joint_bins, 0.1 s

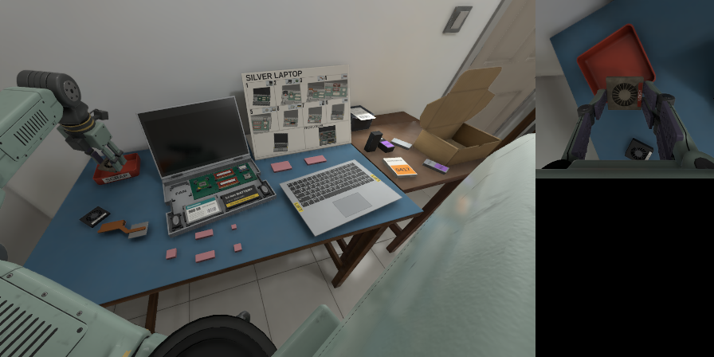R joints -40 108 88 67 83 84 14, 907 61 85, 28 2 -96, -64 -74 -21, 52. Torso joints 528. Base. Head -38 44. Camera 221 -50 462, 57 -44 -69, -61 -79 0

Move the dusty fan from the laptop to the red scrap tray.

139 126 131 107 129 128 128 100 128 128 128 128 128 128
